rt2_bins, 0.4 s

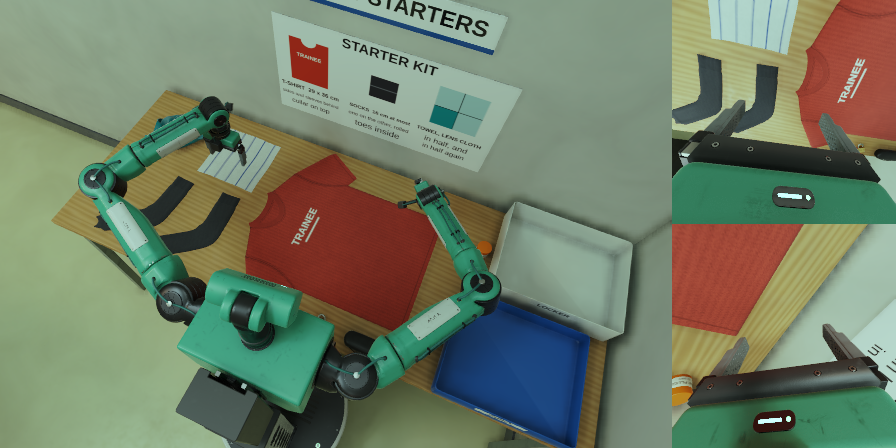R 812 -243 963, 56 9 -83, 54 72 44, 110. L 570 416 1140, 0 0 -100, 0 -100 0, 110. Base. Camera -118 -246 2303, 45 17 -88, 40 -92 3

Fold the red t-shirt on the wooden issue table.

0 99 92 110 136 191 45 0 128 128 128 128 128 128 0 128 128 128
